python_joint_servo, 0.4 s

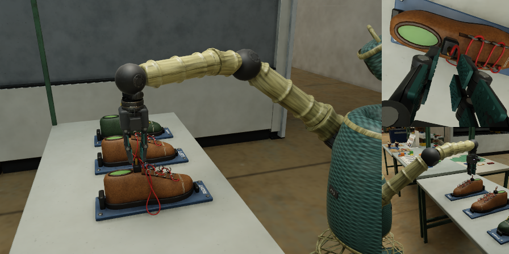R joints 129 3 53 56 -40 -89 117, 879 67 1009, 0 0 -100, -98 -22 0, 26. Torso joints 366. Camera 767 969 1426, -6 -94 -35, -100 7 -1
arm.servo_j([2.246, 0.049, 0.919, 0.975, -0.695, -1.546, 2.036])
arm.gripper.move(0.026)
torso.move(0.366)

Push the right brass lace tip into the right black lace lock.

arm.servo_j([2.261, 0.038, 0.918, 0.939, -0.680, -1.580, 2.021])
arm.gripper.move(0.040)
